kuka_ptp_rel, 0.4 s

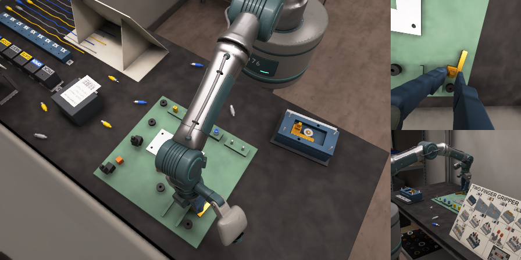R joints -4 68 43 12 66 9, 797 98 57, 4 19 -98, 16 97 19, 21. Torso joints 220. Base. Camera 948 195 810, -41 -27 -87, -53 85 -1

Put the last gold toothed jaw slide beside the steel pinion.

PTP_REL {A1 0.19, A2 0.87, A3 0.31, A4 0.12, A5 -1.12, A6 -0.46}
